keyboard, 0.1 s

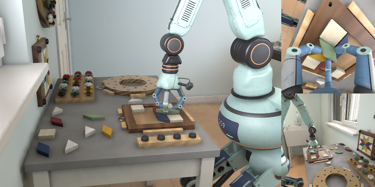R 108 407 1017, -2 100 -3, -96 -3 -27, 37, tips 0 -27 132, 24 13 132, -22 13 132. Base. Camera 443, 0 32 95, 100 -1 0

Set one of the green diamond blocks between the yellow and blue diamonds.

> f3 x15
